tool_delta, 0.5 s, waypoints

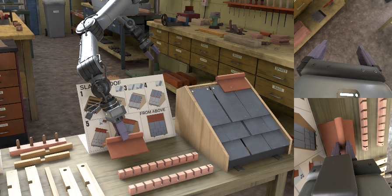R -85 578 1142, 39 91 -12, 41 -29 -87, 21. L 63 531 2349, 66 74 -12, -44 25 -86, 94. Base. Camera 671, 0 35 94, 100 -1 0

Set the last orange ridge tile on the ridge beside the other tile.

R605531412500501500479 L500501500 B500500500
